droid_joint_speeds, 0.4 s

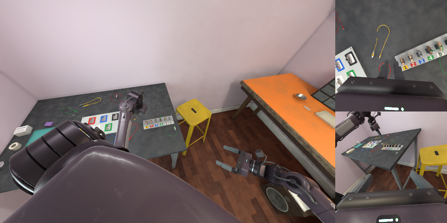R joints 37 55 -69 88 -36 35 -141, 440 -100 917, 3 92 -39, 97 -13 -22, 110. L joints -1 5 36 104 -27 -91 -174, 418 477 904, 15 22 -96, 26 -95 -18, 16. Torso joints 831. Base. Camera 118 41 1536, 52 34 -78, 55 -84 0

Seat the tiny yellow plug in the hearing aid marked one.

[0.00, 0.00, 0.00, 0.01, 0.00, 0.00, 0.00, 0.00, 0.57, 0.17, 0.58, -0.82, -1.01, -0.30, 0.00, 0.86, 0.000, 0.000, 0.000, 0.000]
